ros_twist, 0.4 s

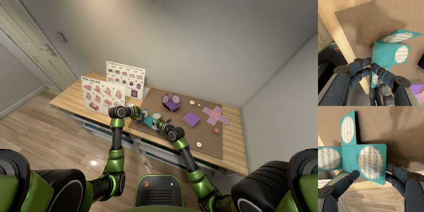R 478 21 70, 35 34 -87, -62 -62 -48, 45, tips 0 -32 146, 12 31 146, -12 31 146. L 516 131 115, 7 -24 -97, 73 -64 22, 0, tips 0 7 145, 12 -7 147, -12 -7 146. Base. Head 0 52. Camera 108 0 807, 62 0 -79, 0 -100 0

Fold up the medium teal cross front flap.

right_twist: {linear: {x: 0.026, y: 0.003, z: 0.014}, angular: {x: -0.02, y: 0.03, z: 0.00}}
right_gripper: {position: 0.045}
right_thumb: {thumb_x: 0.000, thumb_y: 0.000, thumb_z: 0.000}
right_index: {index_x: 0.000, index_y: 0.000, index_z: 0.000}
right_middle: {middle_x: 0.000, middle_y: 0.000, middle_z: 0.000}
left_twist: {linear: {x: -0.009, y: -0.007, z: -0.045}, angular: {x: 0.11, y: -0.12, z: 0.02}}
left_gripper: {position: 0.000}
left_thumb: {thumb_x: 0.000, thumb_y: 0.000, thumb_z: 0.000}
left_index: {index_x: 0.000, index_y: 0.000, index_z: 0.000}
left_middle: {middle_x: 0.000, middle_y: 0.000, middle_z: 0.000}
cmd_vel: {linear: {x: 0.000, y: 0.000}, angular: {z: 0.000}}
head: {pan: 0.00, tilt: 0.00}
